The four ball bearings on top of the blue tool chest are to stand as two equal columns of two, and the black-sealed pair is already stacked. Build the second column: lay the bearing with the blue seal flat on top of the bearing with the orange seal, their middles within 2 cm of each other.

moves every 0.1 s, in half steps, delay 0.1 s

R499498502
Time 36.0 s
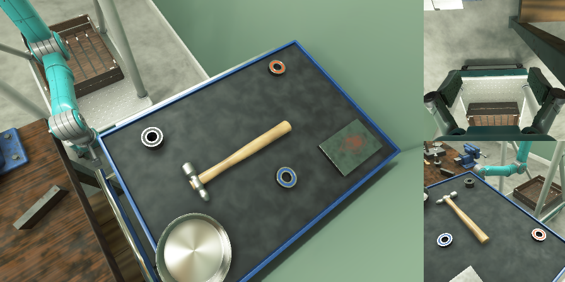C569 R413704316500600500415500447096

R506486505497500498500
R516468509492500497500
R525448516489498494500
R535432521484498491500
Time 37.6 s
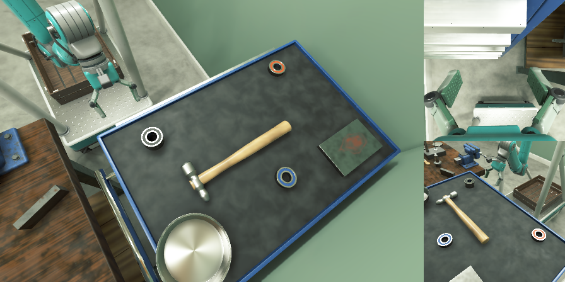C569 R450644331527585455418496444096

R570424497487496490500
R574428490489496492500
R579436484490494493500
R581442475493494492500
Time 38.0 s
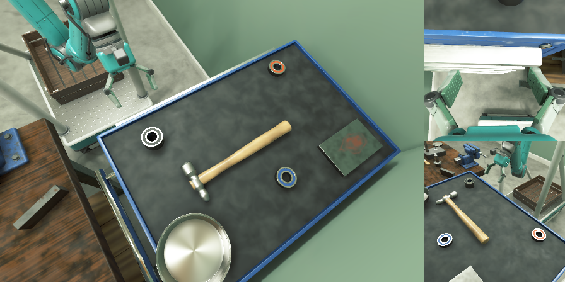C569 R466628329533579448419496442096

R581450471496494495500
R584456468497494498500
R585460463497494498500
R585464459498494496500
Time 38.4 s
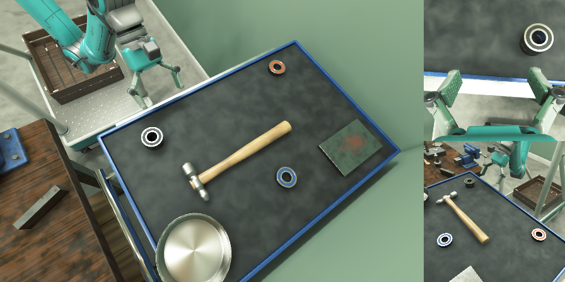C569 R486617322537576447421496438096

R585470456500494497500
R585476453500494497500
R586480452500494497500
R586484452500494497500
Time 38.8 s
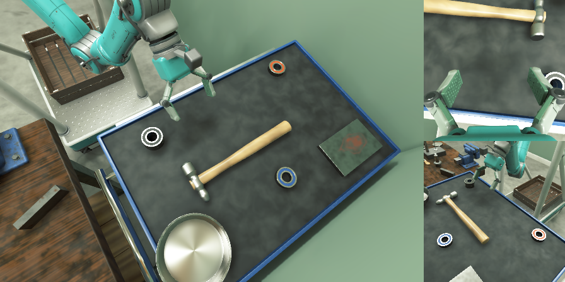C569 R505611312540576449424497435096

R584486450501494498500
R585488449501494498500
R584490448501492498500
R584492448501492498500
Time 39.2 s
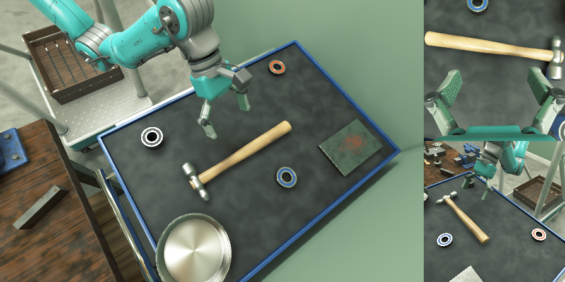C569 R526609301543576451427497432096

R580494450501494498500
R573494452501494498500
R565496456501494496500
R553498462501496496500
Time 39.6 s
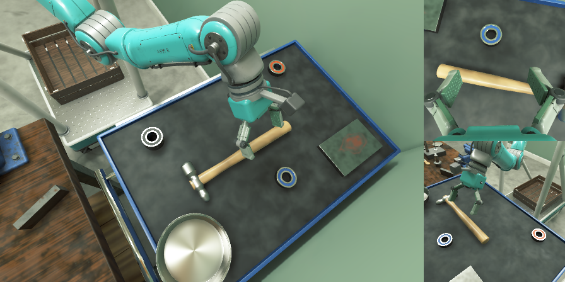C569 R544608290545577455430499428096

R540498470501496498500
R531498478
R518500486
hold
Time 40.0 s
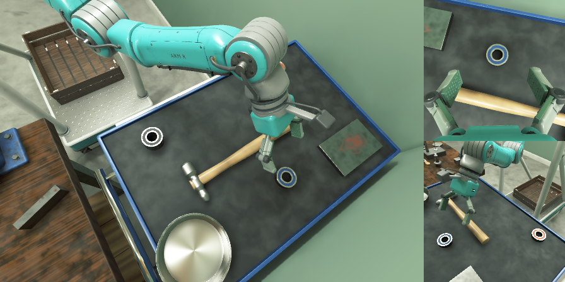C569 R553608284546577456432500427096

hold
hold
hold
hold
R496496502
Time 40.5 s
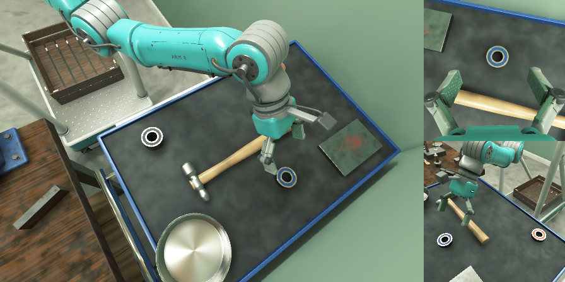C569 R553608283547577456432500427096

R496494502
hold
hold
R498500499500500500482
R503516490
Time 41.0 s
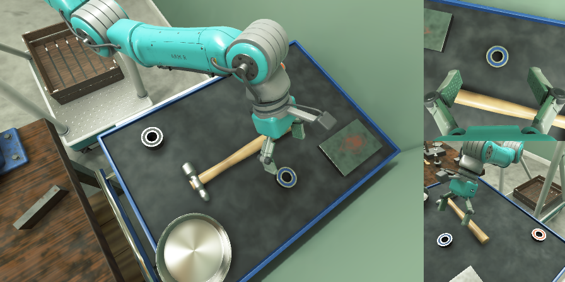C569 R553608284547577456432500427096

R510534480
R517546473
R520548473
R518542476
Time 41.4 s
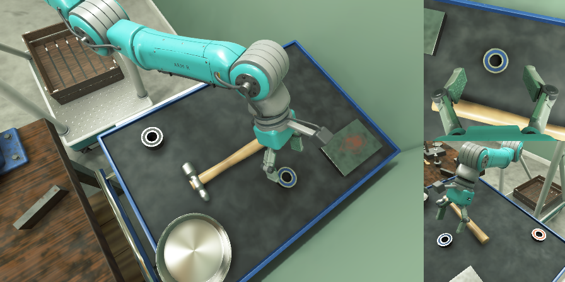C569 R556615279547577456432500427078

R517534480500498497500
R512526487
R507516490498500499500
R501506496
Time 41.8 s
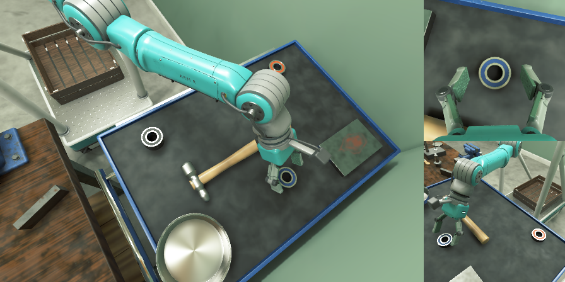C569 R560624275548577457432500426078

R498498499
hold
R497494500500500500460
R496496502500500500460
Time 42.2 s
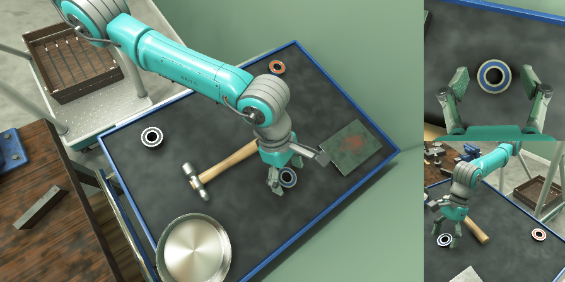C569 R561625274547576456432500426078

R496496502500500500460
hold
hold
R497496500500500500460
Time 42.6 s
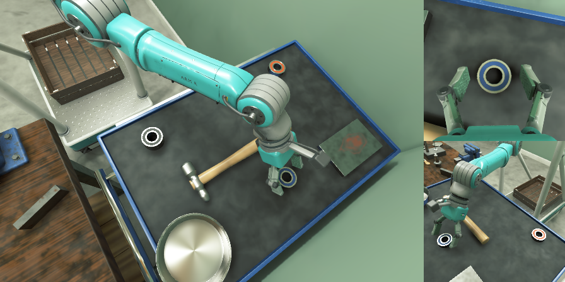C569 R561625274547577456432500426077

R499496502500500500460
R497496500500500500490
R496496502500500500490
R496496502500500500490
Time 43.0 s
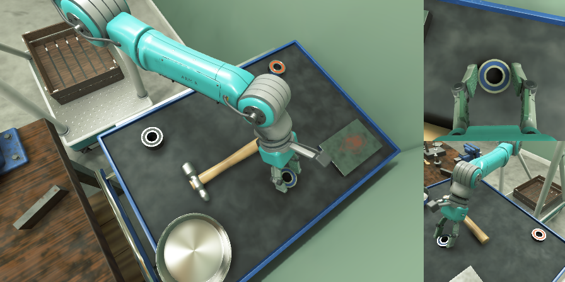C569 R561625274547577456432500426051

hold
hold
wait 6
R497478508501496498500
R497460518501492498500
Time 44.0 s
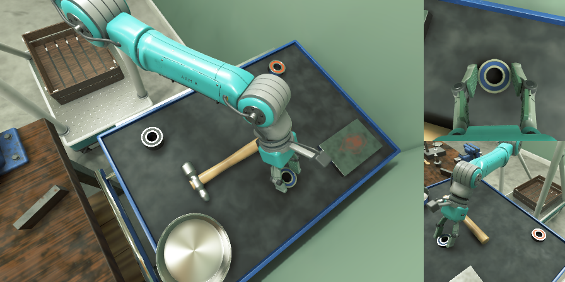C569 R561625274547577456432500426051

R499452534498490499500
R499452554498490499500
R500456574500488500500
R502462591500488500500
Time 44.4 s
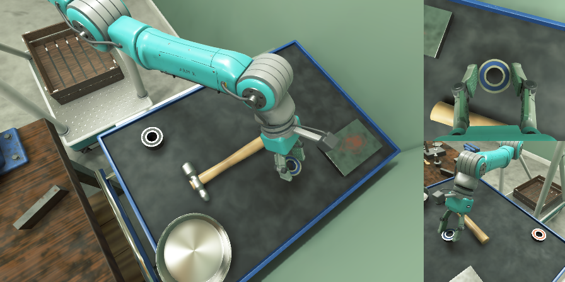C569 R561616282551576460437500422051

R503470600500490500500
R503476604500490500500
R503480604500490500500
R503484604502490501500
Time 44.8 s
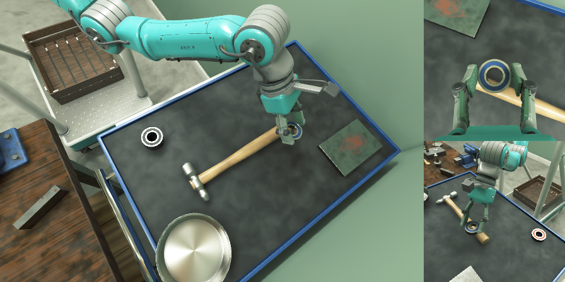C569 R561610303554576464444500417051

R501490606502490501500
R503494607500490500500
R503496607500492500500
R501500606500492500500
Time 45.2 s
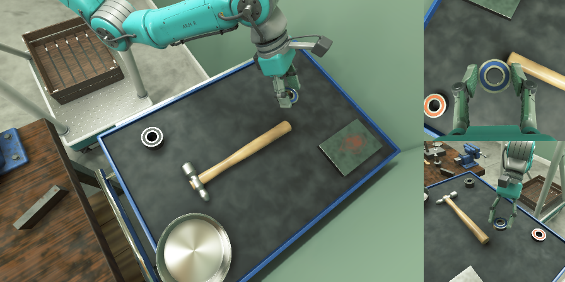C569 R562608326556576468451500413051

R502504601500490500500
R502506594500490500500
R499506582501492498500
R498508566501494498500
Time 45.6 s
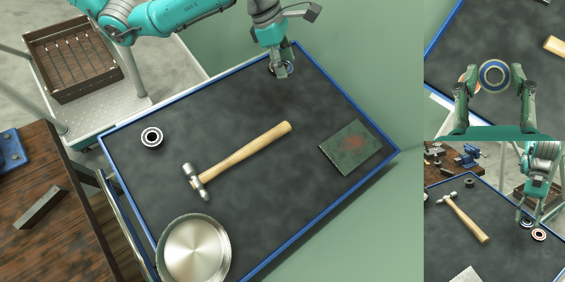C569 R562609348558576472457500410051

R500508550500494500500
R500506537
R497500518500498500500
hold
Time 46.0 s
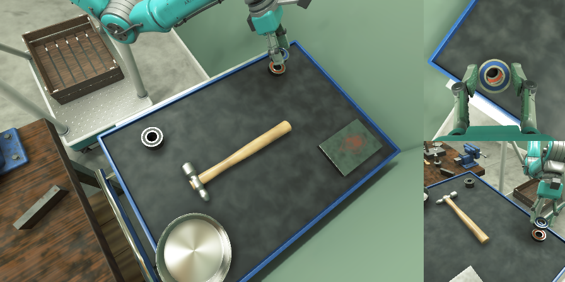C569 R563612360559576474460500408051

R497496500
hold
R499498502
R506506499
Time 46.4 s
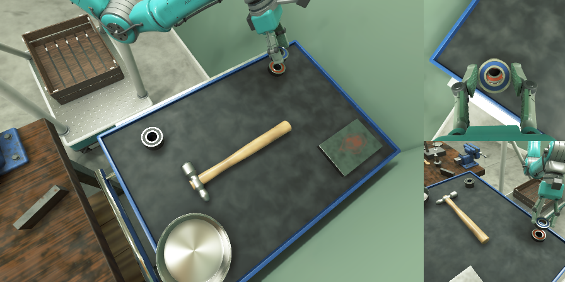C569 R563612360560576475461500408051

R514516495
R514524495
R507526498500498500500
R501522498
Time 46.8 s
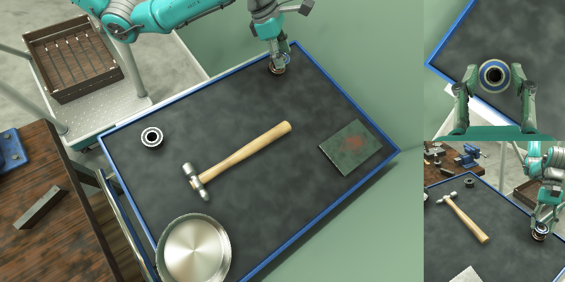C569 R566617360559576475461500408051

R500516500
R499512502
R497508500
hold
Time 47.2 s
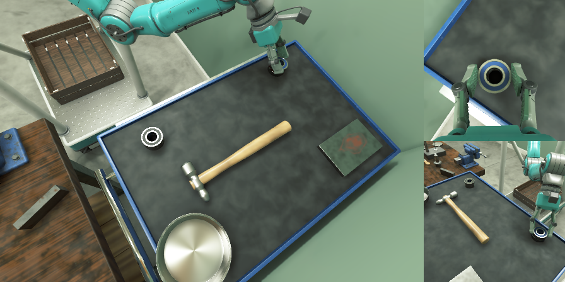C569 R566622359559576475462500408051

R497498500
hold
hold
R497498500502500501527
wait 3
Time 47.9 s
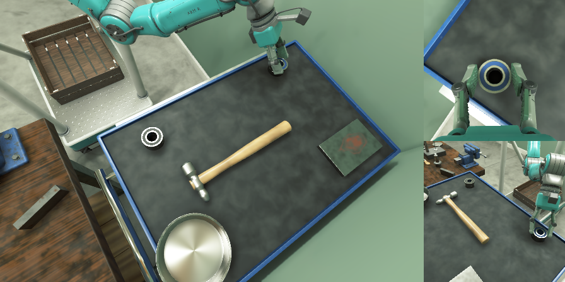C569 R566622359559577476462500408051

R497498500
hold
hold
hold
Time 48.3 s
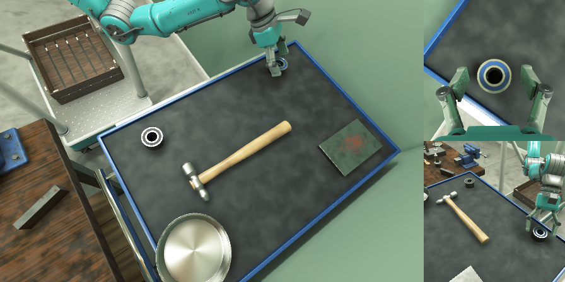C569 R566622359559577476462500408078

R493488502
R485474506
R474458511498500499518
R466446515
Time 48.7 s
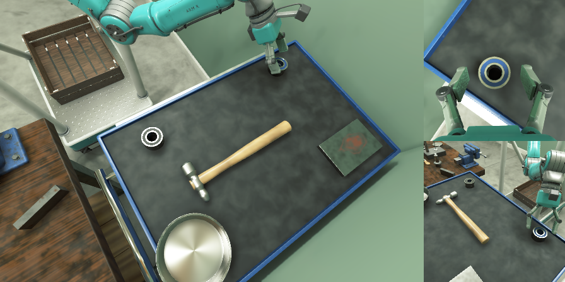C569 R564618360559577476462500408078

R464442515
R465444514
R470450513
R476460509
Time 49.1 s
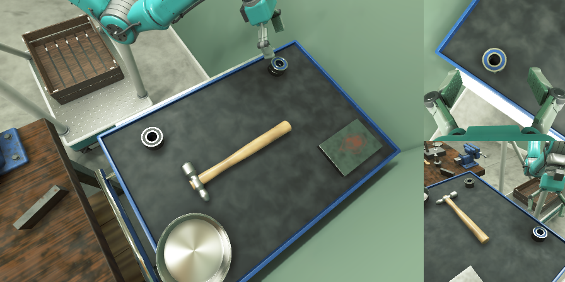C569 R557607363560576475462500408096

R484472505
R490486503
hold
hold
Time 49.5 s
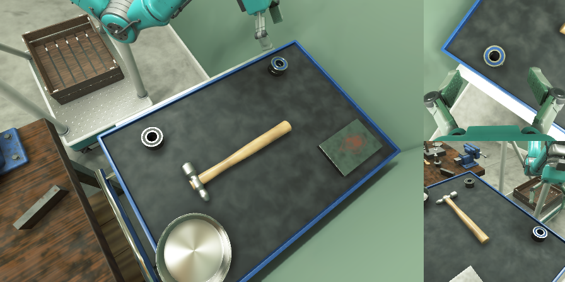C569 R554602364559576475462500408096

hold
hold
hold
hold
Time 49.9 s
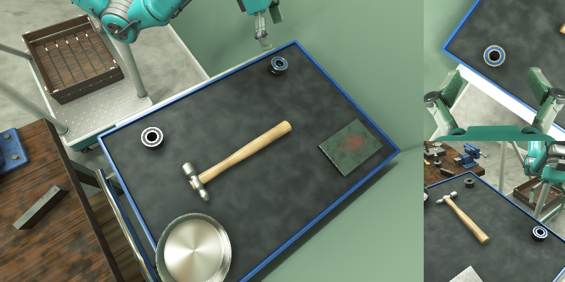C569 R554603364559577475462500408096

hold
hold
hold
hold
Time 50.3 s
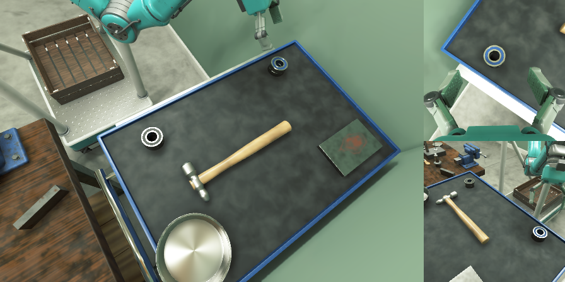C569 R554603364559577475462500408096

done
